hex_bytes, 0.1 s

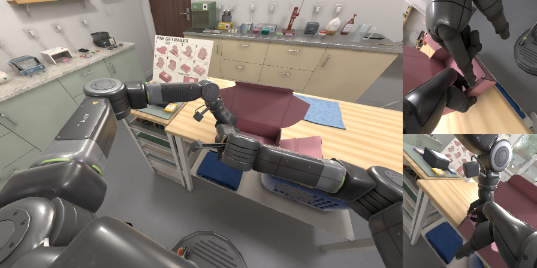R 57 422 333, -7 97 24, 5 -24 97, 70, tips 15 -12 123, 15 101 125, 6 43 74, -10 41 66, -21 40 59. L 87 472 427, -6 98 19, -88 -15 46, 0, tips 16 -33 124, 18 -50 121, 6 -46 64, -10 -44 55, -23 -41 51. Base. Head 24 44. Camera 1353, -2 74 68, 100 3 0

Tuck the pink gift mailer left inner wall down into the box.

8007FC81E80080080045D800800800800800800800800800800800800800800800800800800800800800FF8800800800800800800800800800800800800800800800800800800800800
